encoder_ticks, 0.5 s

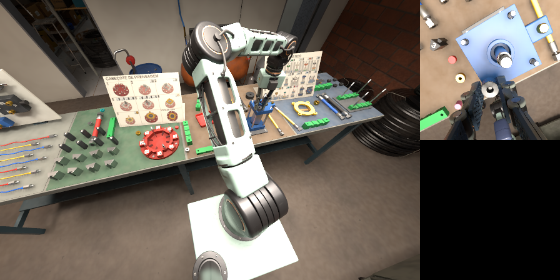R joints -13 55 -76 93 55 77 123, 469 -281 209, 0 0 -100, -25 -97 0, 23. Torso joints 436. Base. Camera -10 116 701, 56 -15 -82, -26 -97 0
1899,2671,1188,3105,2669,2920,3453,23,436,0,0,2048

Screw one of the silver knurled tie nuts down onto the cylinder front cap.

1900,2677,1182,3102,2669,2926,3516,14,436,0,0,2048
